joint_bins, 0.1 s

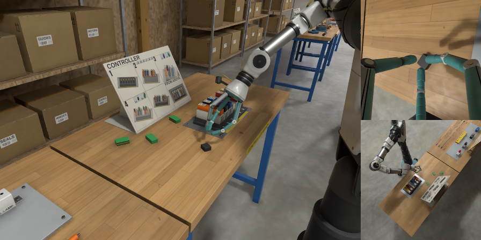R joints 55 100 -96 124 -85 18 -34, 363 -296 930, 45 42 -79, -58 -53 -62, 18, tips 0 -15 199, 13 8 199, -13 8 199. Torso joints 455. Base. Camera 288 504 1398, 20 -86 -48, -97 -24 2

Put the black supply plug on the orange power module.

128 128 128 128 128 128 128 32 128 133 126 131 130 128 126 129 128 128 128 128 128
